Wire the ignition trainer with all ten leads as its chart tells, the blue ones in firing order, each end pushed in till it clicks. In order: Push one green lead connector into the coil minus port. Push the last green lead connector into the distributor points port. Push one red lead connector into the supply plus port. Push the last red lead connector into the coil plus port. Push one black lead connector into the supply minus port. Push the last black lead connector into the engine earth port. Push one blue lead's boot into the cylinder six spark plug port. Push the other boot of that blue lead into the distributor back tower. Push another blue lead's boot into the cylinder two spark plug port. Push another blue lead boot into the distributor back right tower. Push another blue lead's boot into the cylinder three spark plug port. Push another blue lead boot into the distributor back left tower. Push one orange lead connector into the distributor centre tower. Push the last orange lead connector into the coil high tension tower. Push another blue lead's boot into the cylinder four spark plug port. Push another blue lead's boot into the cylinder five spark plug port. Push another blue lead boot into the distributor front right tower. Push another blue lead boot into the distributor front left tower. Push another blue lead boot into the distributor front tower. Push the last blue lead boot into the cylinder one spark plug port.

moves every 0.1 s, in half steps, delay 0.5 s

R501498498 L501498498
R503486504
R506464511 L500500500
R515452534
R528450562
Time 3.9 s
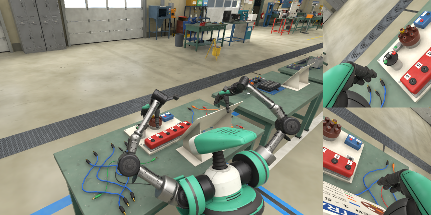C529 R599651528501600500456501590096t515488623i521606624m504606625r487607622l472604602e674650477 L492654486499600500545500411096t515512623i521394624m504394625r487393622l472396602e469664413

R539462582
R543476591
R549488594
R550496592
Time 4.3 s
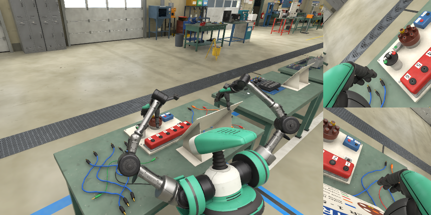C529 R601645532501600499456501590096t515488623i521606624m504606625r487607622l472604602e671647478 L492654486499600500545500411096t515512623i521394624m504394625r487393622l472396602e469664413

R552502591
R555506590
R557512586503500499500
R562520580
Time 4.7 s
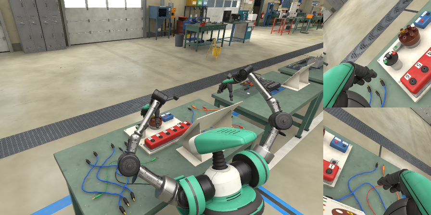C529 R610639550501600499456502590096t515488623i521606624m504606625r487607622l472604602e664646484 L492654486499600500545500411096t515512623i521394624m504394625r487393622l472396602e469664413

R558524565500512496500
R546524544496528489500
R534520522496540485500
R529520509494544484500
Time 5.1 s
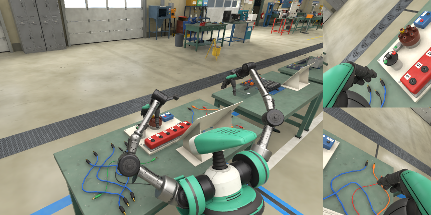C529 R621641569501600499456502590096t515488623i521606624m504606625r487607622l472604602e658648492 L492654486499600500545500411096t515512623i521394624m504394625r487393622l472396602e469664413

R529528494497542488500
R534538480502536496500
R538546461509522509500
R535550439514504518500
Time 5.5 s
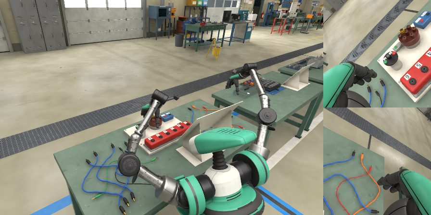C529 R632646580506600495472506596096t515488623i521606624m504606625r487607622l472604602e653649496 L492654486499600500545500411096t515512623i521394624m504394625r487393622l472396602e469664413

R525548432512494517500
R514542438505494509500
R506528454
R502516472
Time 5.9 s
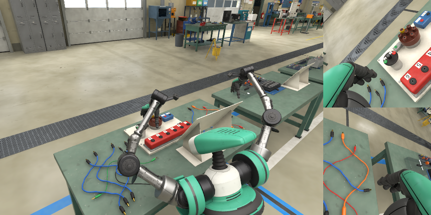C529 R639654576508600495498506600096t515488623i521606624m504606625r487607622l472604602e666651490 L491654486500600500545500411096t515512623i521394624m504394625r487393622l472396602e469664413

R501506485
hold
hold
hold
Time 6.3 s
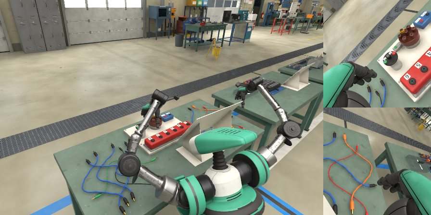C529 R643662564500600501495499600096t515488623i521606624m504606625r487607622l472604602e684664482 L492654486499600500545500411096t515512623i521394624m504394625r487393622l472396602e469664413

L481502513
L459506527
L434512542497500501500
L417516549492502503500
L410518550485504508500
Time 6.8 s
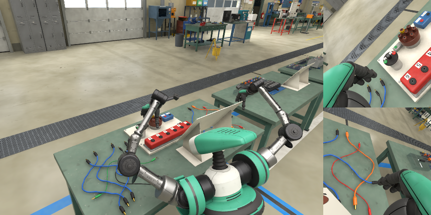C529 R643663562500600500495500600096t515488623i521606624m504606625r487607622l472604602e685665482 L492654486499600500545500411096t515512623i521394624m504394625r487393622l472396602e469664413

L410518546481504511500e514490535
L408516536478504514500
L406516526477504516500
L404520508479500517500
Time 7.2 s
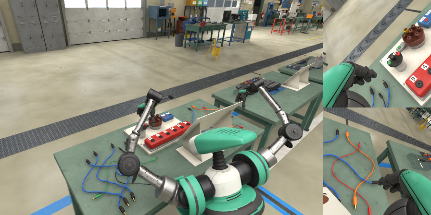C529 R643663562500600500495500600096t515488623i521606624m504606625r487607622l472604602e685665482 L481656493499600498544499410096t515512623i521394624m504394625r487393622l472396602e469666416

L405518486483494516500
L416512454497486512500
L431506430508478506500e469518435
L450500414518472500500
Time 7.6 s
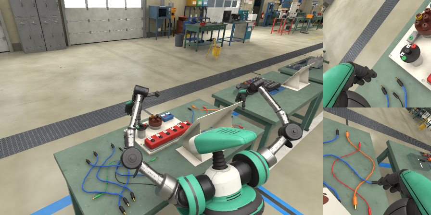C529 R643663562500600500495500600096t515488623i521606624m504606625r487607622l472604602e685664482 L461659501491598483542488410096t515512623i521394624m504394625r487393622l472396602e473664425

R501498498 L468498408523470493500
L483498406527470490500
L489498406525472490500
L495496416523474489500
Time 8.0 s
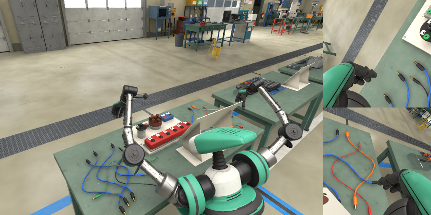C529 R643664562500600500495500600096t515488623i521606624m504606625r487607622l472604602e685665482 L442663495484595474549485414096t515512623i521394624m504394625r487393622l472396602e470666420

L500496429519480489500e488540455
L503498446510488494500e491530476
L502500463504494497500
L502498481
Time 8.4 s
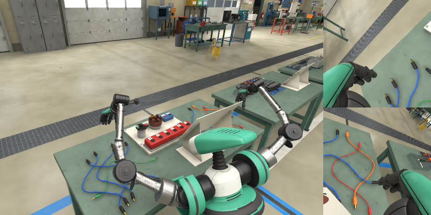C529 R643663562500600500495500600096t515488623i521606624m504606625r487607622l472604602e685665482 L436664476493599489566496425096t515512623i521394624m504394625r487393622l472396602e463675402

hold
hold
hold
R516490512t500502501i500498501m500497500r500497500l500498501
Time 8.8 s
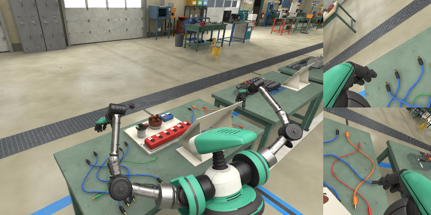C529 R643663562500600500495500600096t515488623i521606624m504606625r487607622l472604602e685665482 L436663463499600501575501434096t515512623i521394624m504394625r487393622l472396602e461681394

R531480523t500508501i500492501m500492500r500492500l500494503
R537474529t500511501i500489501m500488500r500488500l500492504
R534476527t500512500i500487500m500488500r500488500
R520486518t500512500i500489500m500488500r500488500l500495502
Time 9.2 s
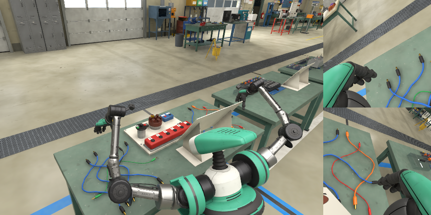C529 R643663562500600500495500600096t515488623i521606624m504606625r487607622l472604602e685665482 L436663461500600501575501434096t515512623i521394624m504394625r487393622l472396602e461681394

Rt500512500i500488500m500488500r500488500l501493503
R500498500t500514500i500488500m500488500r500488500l501489503
R501498498t500513500i500489500m500488500r500488500l500485502
Rt500511500i500488500m500488500r500488500l500487500
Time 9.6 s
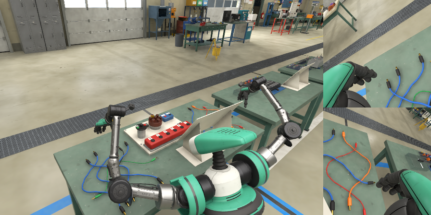C529 R649659567500600500495500600084t515497624i521596626m504596625r488597622l472598606e682661483 L436663461500600500575500434096t515512623i521394624m504394625r487393622l472396602e461681394

Rt500509500i500490500m500489500r500489500l500490499
Rt500507500i500495500m500495500r500495500l500495500
R501496498t500502500i500497500m500496500r500497500l500494500 L501496498
R502484496t500503500e501484494 L502484496e499494506
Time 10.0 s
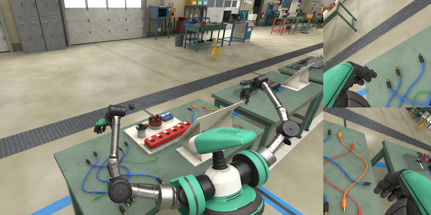C529 R651658568500600500495500600053t515513624i521580625m504581625r488582622l473587609e682661483 L436663461500600500575500434096t515512623i521394624m504394625r487393622l472396602e461681394

R503468495502500501500t500505499i500495499m500497499e503466488 L501470494502500501500e498482508
R503454493t500501500i500499500m500499500e507450486 L503458493e501468503
R503450493502500501500e506442487 L503450493e504458502
R502442496t500499500e500436487 L502442496e506450507
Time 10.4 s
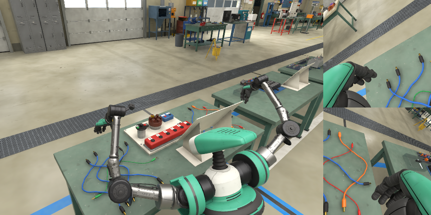C529 R651658568500600500495500600032t515524624i521570626m504570625r488570622l472575609e682661483 L436663461500600500575500434096t515512623i521394624m504394625r487393622l472396602e461681394

R500448500e499438488 L500448500500500500500e506452507
R499452502e501440489 L499452502e506454501
R500456500e503442488 L500456500e507454494
R501458498e503444488 L499458497e507454494
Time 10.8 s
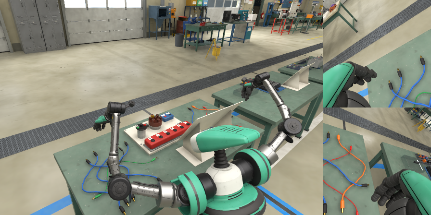C529 R651650567500600501495499600026t515526624i521567625m504568625r488569622l472571609e683651480 L437656460499600501575501434096t515512623i521394624m504394625r487393622l472396602e462675395

R500460500e502446490 L500460500e506456496
R499460502e501446489 L499460502e506456496
R499460502e500448491 L499460502e507458499
R500462500e499450493 L499462502e506460501
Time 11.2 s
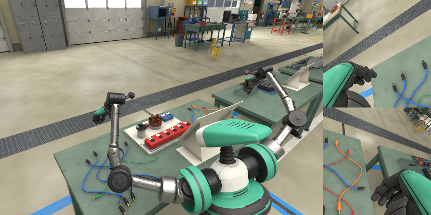C529 R652640567500600501495499600027t515526624i521568625m504568625r488569622l472571609e682641479 L437645460499600501575502434096t515512623i521394624m504394625r487393622l472396602e463667396

R499462502e499452493 L499464502e506462501
R499462502500500500500e498452495 L499464502e507462503
R499464502e500452496 L499464502e507462503
R499464502e498452495 L499464502499500497500e507462503
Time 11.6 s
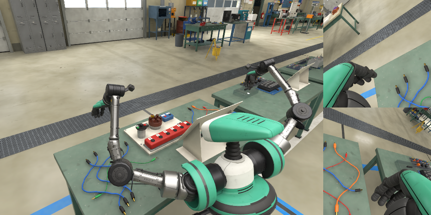C529 R652630567500600501495499600027t515526624i521568626m504568625r488569622l472571609e682626476 L437635460499600501575501434096t515512623i521394624m504394625r487393622l472396602e465655395

R498466504500500500500e497456496 L498468504e507466508
R498476504e501460498 L496476503e506474505
R497488505498500499500e503472499 L498488504e505488504
R498500504 L499500502e501502507
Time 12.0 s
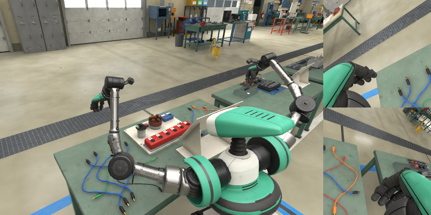C529 R651622567500600501495499600027t515526624i521568626m504568625r488569622l472571609e682615475 L437627460499600501575502434096t515512623i521394624m504394625r487393622l472396602e466646396

Le500506509
L499500502
hold
hold
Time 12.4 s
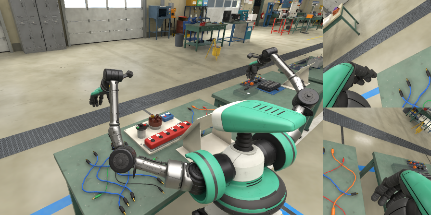C529 R651616568500600501495499600027t515526624i521568626m504568625r488569622l472571609e682608474 L437621461500600501575500434096t515512623i521394624m504394625r487393622l472396602e467641397

hold
Li498500500m500512501r500507501l500501501
Li496500500m500543488r500533498l501518507
Li495500500m501558464r502561474l505549500
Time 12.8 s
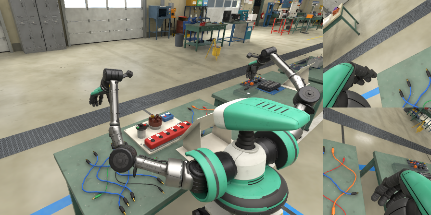C529 R651617569500600500495500600027t515526624i521568626m504568625r488569622l472571609e682607475 L436622462500600501575500434096t515512623i521394624m504394625r487393622l472396602e468642398

Lm502544455r502555453l507563474
Li498500500m502520465r504531452l505544454
Lm501505485r502506471l504515459
Lm500502493r500501488l500499482
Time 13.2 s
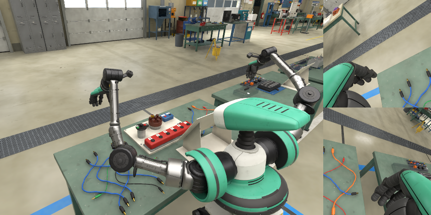C529 R651616568500600500495500600027t515526624i521568626m504568625r488569622l472571609e682607475 L436622461500600501575500434096t515512623i520394624m504401626r488398622l472397603e468642398

Lm500500495r500500495l501499494
L505506503501500498500t500495501i500505501r500500497l501500497
L515524505504500495500t500490501i500510501e495516482
L528546511508502493500t500488501i500511501l500500499e492526456
